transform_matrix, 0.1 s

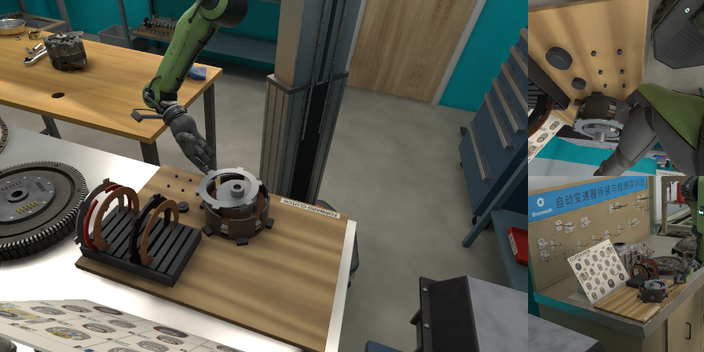R 31 -470 112, 98 -6 18, 19 28 -94, 72, tips 15 -12 123, 15 106 124, 6 44 74, -10 40 66. Base. Camera 594 -754 617, -57 49 -66, 60 80 7
matrix: -0.008 0.188 0.982 0.031 -0.957 0.284 -0.062 -0.470 -0.290 -0.940 0.177 0.112; gripper: 0.072; thumb: 0.015 -0.012 0.123; index: 0.015 0.106 0.124; middle: 0.006 0.044 0.074; ring: -0.010 0.040 0.066
base: 0.000 0.000 0.000

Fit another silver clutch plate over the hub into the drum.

matrix: 0.000 0.182 0.983 0.031 -0.964 0.263 -0.048 -0.470 -0.268 -0.947 0.175 0.110; gripper: 0.070; thumb: 0.015 -0.007 0.123; index: 0.015 0.104 0.124
